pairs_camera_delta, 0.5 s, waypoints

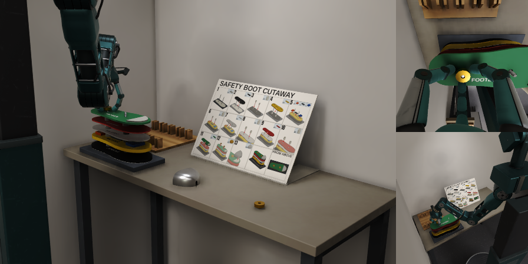R -327 -89 1897, 0 96 27, 26 26 -93, 35, tips 0 -25 152, 23 13 152, -22 13 152. Base. Camera 662, 0 -96 -27

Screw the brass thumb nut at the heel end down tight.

position x=+0 y=-10 z=-3 grip=+3 thumb thumb_x=+0 thumb_y=-2 thumb_z=+0 index index_x=+0 index_y=+0 index_z=+0 middle middle_x=-1 middle_y=+1 middle_z=+0 | base forward=+0 left=+0 turn_left=-0.1
